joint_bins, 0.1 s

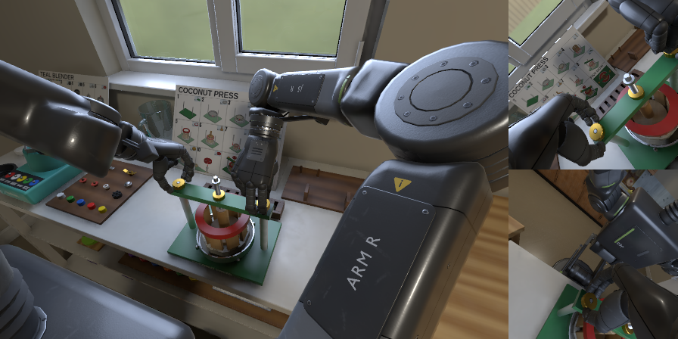R joints 146 19 -128 88 -21 99 49, 425 -111 925, 0 0 -100, -100 2 0, 22, tips 15 28 124, 24 65 125, 6 65 125, -10 42 56, -22 41 51. L joints 165 37 -124 133 92 -56 80, 421 99 925, 0 0 -100, -98 22 0, 34, tips 15 -22 124, 24 -71 126, 7 -71 125, -10 -40 66, -21 -39 59. Torso joints 127. Base. Camera 113 -221 1288, 71 29 -64, 35 -94 -4

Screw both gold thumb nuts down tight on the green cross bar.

124 136 135 131 125 121 147 18 128 128 128 128 128 128 128 128 128 128 128 128 128 128 128 115 118 142 121 134 95 168 90 128 128 128 128 128 128 128 128 128 128 128 128 128 128 128 129 128 128 128
